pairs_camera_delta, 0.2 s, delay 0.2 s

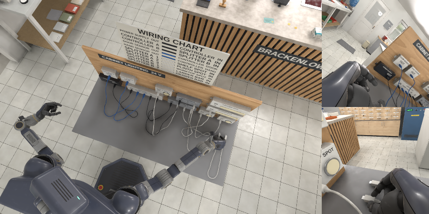R 412 210 1390, 21 -33 92, 94 32 -10, 1, tips 16 35 123, 16 58 124, 6 45 64, -10 42 56, -22 41 51. L -661 14 1279, 99 3 15, 2 95 -31, 19, tips 15 -23 124, 15 -71 125, 6 -43 74, -10 -40 66, -21 -39 60. Base. Camera 1402, 0 -31 -95

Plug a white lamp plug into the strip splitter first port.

R: position x=-24 y=+7 z=-58 rotation rx=+0.0 ry=+0.0 rz=+0.0 grip=-1 thumb thumb_x=+1 thumb_y=+10 thumb_z=-3 index index_x=+1 index_y=-10 index_z=-4 middle middle_x=+0 middle_y=+1 middle_z=-1 ring ring_x=+0 ring_y=+0 ring_z=-1 little little_x=+0 little_y=+1 little_z=-1 | L: position x=+0 y=+0 z=+0 grip=-1 thumb thumb_x=+0 thumb_y=+0 thumb_z=+0 index index_x=+0 index_y=+0 index_z=+0 middle middle_x=+0 middle_y=+0 middle_z=+0 ring ring_x=+0 ring_y=+0 ring_z=-1 little little_x=+0 little_y=+0 little_z=+0 | base forward=+0 left=+0 turn_left=+0.0
